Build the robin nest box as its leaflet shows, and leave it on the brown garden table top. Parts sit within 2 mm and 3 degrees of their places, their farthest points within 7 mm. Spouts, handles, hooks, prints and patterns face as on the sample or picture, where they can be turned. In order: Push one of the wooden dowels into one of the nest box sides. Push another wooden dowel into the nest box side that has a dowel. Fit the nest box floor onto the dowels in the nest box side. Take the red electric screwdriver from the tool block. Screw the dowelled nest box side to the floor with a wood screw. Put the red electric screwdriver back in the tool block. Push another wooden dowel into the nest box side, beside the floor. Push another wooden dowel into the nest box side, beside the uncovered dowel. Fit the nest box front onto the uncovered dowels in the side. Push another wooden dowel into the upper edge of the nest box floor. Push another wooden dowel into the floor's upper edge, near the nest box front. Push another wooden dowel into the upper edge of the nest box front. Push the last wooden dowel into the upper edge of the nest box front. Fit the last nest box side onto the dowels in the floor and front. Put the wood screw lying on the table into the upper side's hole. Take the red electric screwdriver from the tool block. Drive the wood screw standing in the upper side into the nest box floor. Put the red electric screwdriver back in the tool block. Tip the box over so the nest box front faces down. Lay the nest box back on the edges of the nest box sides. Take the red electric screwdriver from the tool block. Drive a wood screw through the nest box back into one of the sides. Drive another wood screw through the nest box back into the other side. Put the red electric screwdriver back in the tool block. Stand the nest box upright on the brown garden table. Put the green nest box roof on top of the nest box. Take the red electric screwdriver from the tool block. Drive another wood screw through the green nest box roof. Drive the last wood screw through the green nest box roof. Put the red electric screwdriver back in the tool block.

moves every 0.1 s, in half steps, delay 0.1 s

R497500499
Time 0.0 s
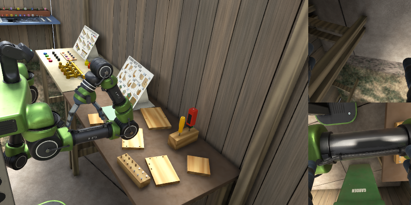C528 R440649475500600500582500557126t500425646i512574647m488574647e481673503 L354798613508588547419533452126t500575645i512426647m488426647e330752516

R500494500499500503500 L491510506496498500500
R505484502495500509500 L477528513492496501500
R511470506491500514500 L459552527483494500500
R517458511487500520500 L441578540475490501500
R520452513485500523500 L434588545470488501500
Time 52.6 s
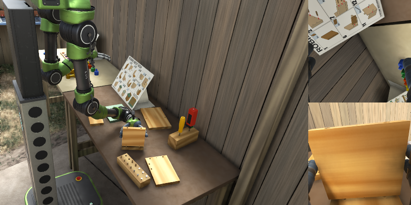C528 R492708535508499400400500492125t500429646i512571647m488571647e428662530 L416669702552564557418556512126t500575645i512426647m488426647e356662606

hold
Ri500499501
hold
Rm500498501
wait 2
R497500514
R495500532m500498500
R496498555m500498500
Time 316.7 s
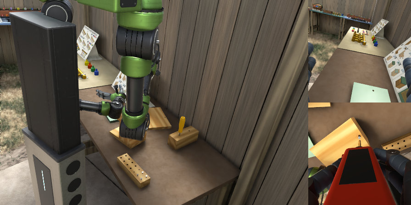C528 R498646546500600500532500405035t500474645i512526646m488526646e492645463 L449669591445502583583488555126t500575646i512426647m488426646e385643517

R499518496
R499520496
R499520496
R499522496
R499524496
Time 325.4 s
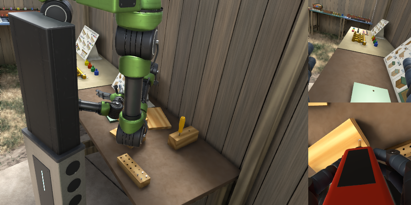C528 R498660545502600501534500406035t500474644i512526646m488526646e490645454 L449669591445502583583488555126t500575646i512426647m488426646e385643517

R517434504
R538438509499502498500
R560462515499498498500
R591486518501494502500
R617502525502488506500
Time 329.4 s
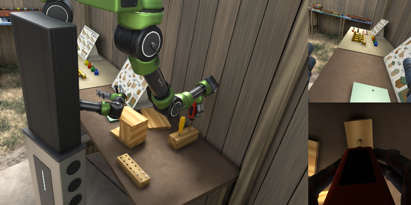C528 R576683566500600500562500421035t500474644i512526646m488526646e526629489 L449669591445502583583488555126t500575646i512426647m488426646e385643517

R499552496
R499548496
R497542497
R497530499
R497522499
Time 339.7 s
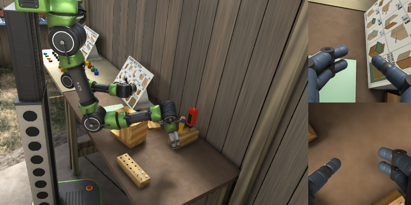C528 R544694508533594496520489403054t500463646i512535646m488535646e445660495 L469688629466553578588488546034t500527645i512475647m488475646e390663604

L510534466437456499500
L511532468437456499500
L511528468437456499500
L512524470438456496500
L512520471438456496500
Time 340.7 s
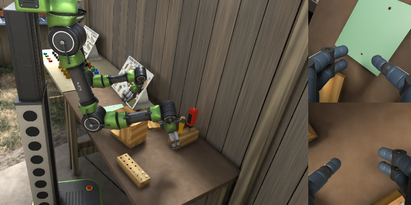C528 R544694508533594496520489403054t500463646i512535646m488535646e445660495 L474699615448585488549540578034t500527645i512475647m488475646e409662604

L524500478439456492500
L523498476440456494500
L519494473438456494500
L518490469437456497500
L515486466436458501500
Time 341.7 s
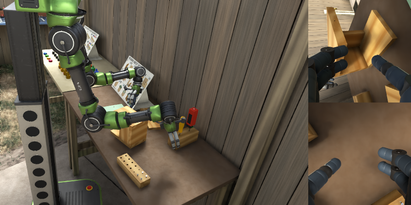C528 R544694508533594496520489403054t500463646i512535646m488535646e445660495 L482696601482541410513591539034t500527645i512475647m488475646e410661610

L513496441442464512500
L512498442451470513500
L508500443465480509500
L503500447477488507500
L500500461
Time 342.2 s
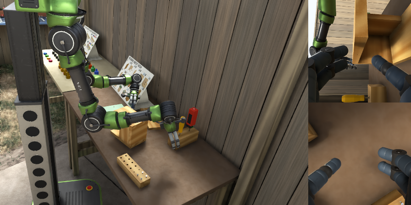C528 R544694508533594496520489403054t500463646i512535646m488535646e445660495 L486694589502505400502600505035t500527645i512475647m488475646e406662609

L499500477
L498500490498498501500
hold
hold
hold
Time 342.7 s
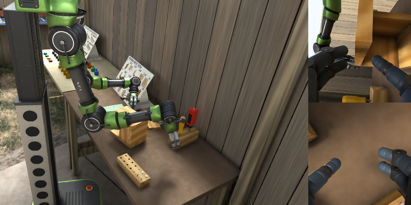C528 R544694508533594496520489403054t500463646i512535646m488535646e445660495 L486694584504500400500600500034t500527645i512475647m488475646e405662608

hold
L504500483500506500500
L510502464500510500500
L509502441
L505500425
L500498423
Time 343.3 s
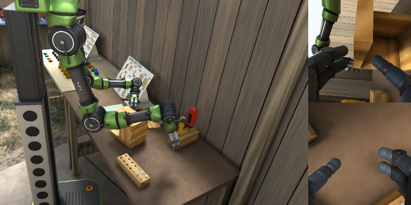C528 R544694508533594496520489403054t500463646i512535646m488535646e445660495 L487695580501500400500600500035t500527645i512475647m488475646e407662608

L498498430
L495498444
L497500458
L497498475
hold
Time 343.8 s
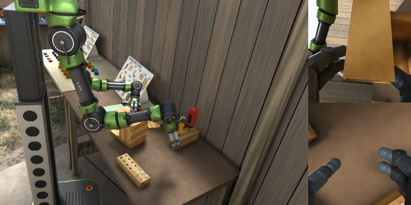C528 R544694508533594496520489403054t500463646i512535646m488535646e445660495 L488695568500500400500600500034t500527645i512475647m488475646e404662605

L499498496
hold
hold
Lt500492500i500508500m500508500
Lt500488500i500512500m500512500
Lt500488500i500512500m500512500
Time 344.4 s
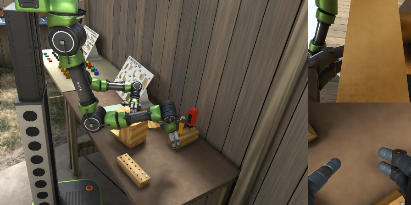C528 R544694508533594496520489403054t500463646i512535646m488535646e445660495 L488695566500500400500600500027t500523646i512478647m488478647e404662605

Lt500495498i500504499m500504499
Lt500483491i500514494m500514494
Lt500469481i500525487m500525487
Lt500463475i500531483m500531483
Lt500464475i500532482m500531483
Lt500464475
Lm500531483
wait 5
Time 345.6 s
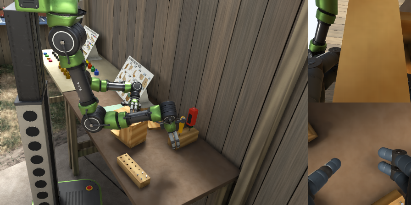C528 R544694508533594496520489403054t500463646i512535646m488535646e445660495 L488695566500499400500600499011t500514643i512486646m488486645e404662605

hold
L498496501505502496500
L498492501508502493500
L497484499514502486500
L499478498518504480500
L507472502522506474500
L517470506527510470500
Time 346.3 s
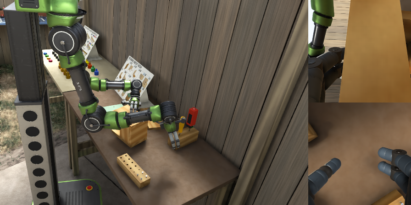C528 R544694508533594496520489403054t500463646i512535646m488535646e445660495 L488693566499506400507600506011t500514643i512486645m488486645e403662605

L529472512528514467500
L537474518528518467500
L534478515526520468500
L528482511525522466500
L512486502524522467500
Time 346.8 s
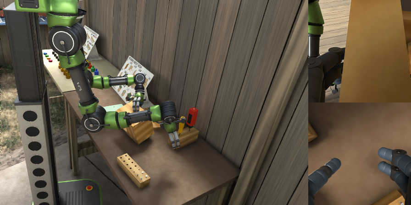C528 R544694508533594496520489403054t500463646i512535646m488535646e445660495 L493689568491525404528594522011t500514643i512486645m488486645e407662605

L497488493523524465500
L479492485521524466500
L466494479519524467500
L456498476518524465500
L450502477517524466500
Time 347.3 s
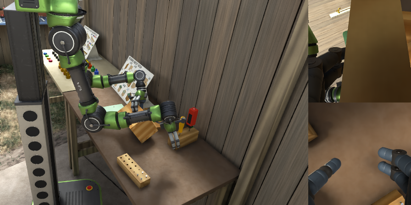C528 R544694508533594496520489403054t500463646i512535646m488535646e445660495 L492688567484541410551581528011t500514643i512486645m488486645e407662604

L445506481516524464500
L444508483516524464500t500465476
L440512485515522462500
L439514487513520461500
L437520488512516459500
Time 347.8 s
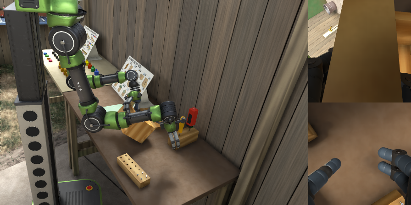C528 R544694508533594496520489403054t500463646i512535646m488535646e445660495 L482690563482555419573563527011t500514643i512486646m488486645e395663603

L440524489511514457500
L447528491511510457500
L457530493511508457500
L473534496511504457500
L487538499512502454500
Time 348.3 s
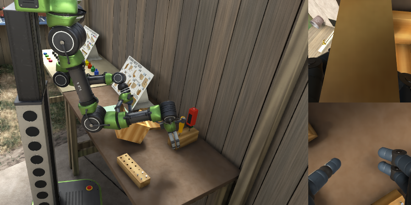C528 R544694508533594496520489403054t500463646i512535646m488535646e445660495 L472696561492566425589539525011t500514643i512486646m488486645e376661604

L499540503510500455500
L504542505511500457500t500465477i500532482m500532482
L506538504509500462500
L503532501507500469500
L498524501506500476500
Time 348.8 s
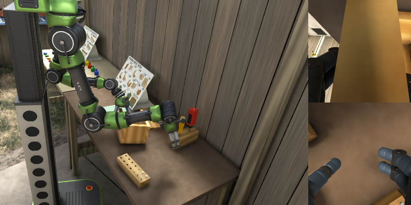C528 R544694508533594496520489403054t500463646i512535646m488535646e445660495 L472704561510571430596511526011t500514643i512486646m488486645e365659607

L496518501504498483500
L496512501504498488500
L498508501503498490500
L498504501
hold
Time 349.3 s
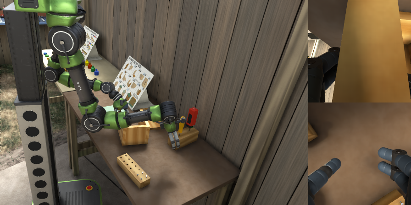C528 R544694508533594496520489403054t500463646i512535646m488535646e445660495 L472708561518571432597501526011t500514643i512486646m488486645e361657608

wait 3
L498498501t500481491i500518493m500517493
Lt500499500i500501500m500501500
Lt500501500i500499500m500499500
Lt500502500i500498500m500498500
Lt500503499i500497499m500497499
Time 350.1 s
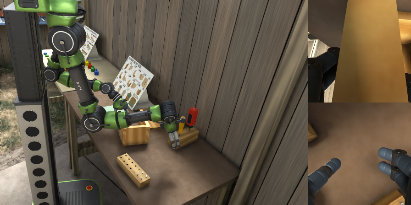C528 R544694508533594496520489403054t500463646i512535646m488535646e445660495 L472708561519571432596500526016t500516644i512483646m488483646e361657608

Lt500508500i500492500m500493500
Lt500509501i500492500m500492500
Lm500494501
Lt500503501
hold
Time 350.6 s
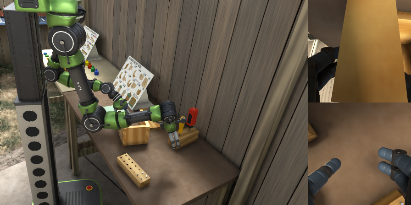C528 R544694508533594496520489403054t500463646i512535646m488535646e445660495 L472708561519571432596500527033t500526645i512475646m488475646e360657609

hold
Lt500501500
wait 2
R497500503497490497500t500493500i500508500m500508500 L495482515t500509500i500491500m500491500
R494500507493478494500 L490464534t500517500i500483500m500482500
R492502512488460492500 L485436560t500524500i500476500m500476500
R489502517482446488500 L484416579501496502500t500526500i500474500m500473500
R488502524482436486500 L504404591504484509500t500527500i500473500m500473500
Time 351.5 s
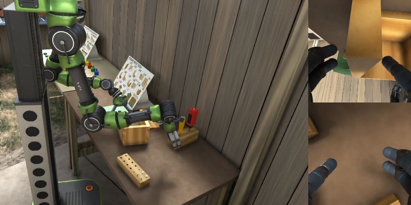C528 R544694509537593497531484406068t500457646i512542646m488542646e445660495 L471702567519571432596500527074t500547645i512455647m488455647e358656606

R488500530481432484500 L528402592505468519500t500521500i500479500m500479500
R492498533483430483500 L554412593509452529500m500488499
R495496536482430481500 L571426594511442534500
R501494540482430477500 L580446595513434538500
R506490543483430472500 L583462596515432537500
